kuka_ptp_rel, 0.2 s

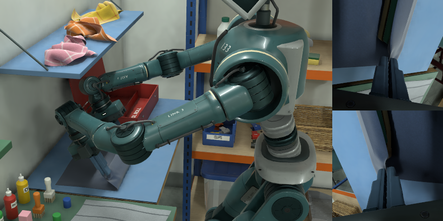R joints 65 9 -71 55 -98 109 -45, 462 -69 51, -49 0 -87, 87 1 -49, 2. L joints 65 22 -74 66 -94 107 -47, 455 145 49, -48 0 -88, -88 0 48, 2. Torso joints 385. Base. Camera 58 1268 799, 17 -89 -42, -98 -19 0

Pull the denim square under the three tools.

R: PTP_REL {A1 2.26, A2 -2.58, A3 -3.48, A4 -6.87, A5 2.88, A6 -0.52, A7 -3.76}
R: GRIP(0.0)
L: PTP_REL {A1 2.00, A2 -2.22, A3 -2.96, A4 -5.86, A5 2.47, A6 0.08, A7 -2.83}
L: GRIP(1.6)
